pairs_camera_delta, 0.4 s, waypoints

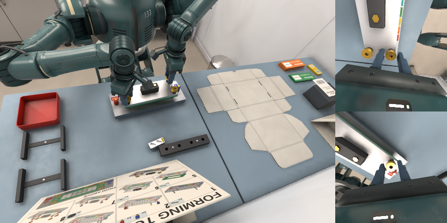R -148 -49 609, -15 53 84, -28 79 -55, 35. L 6 -146 703, -15 53 83, -22 -84 50, 36. Base. Camera 1440, 16 -54 -83

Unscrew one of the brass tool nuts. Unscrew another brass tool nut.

R: position x=+0 y=+0 z=+0 rotation rx=-5.8 ry=+21.0 rz=+33.2 grip=+7 | L: position x=+1 y=+0 z=+0 rotation rx=-5.8 ry=+21.3 rz=+32.7 grip=+1 | base forward=+0 left=+0 turn_left=+0.0
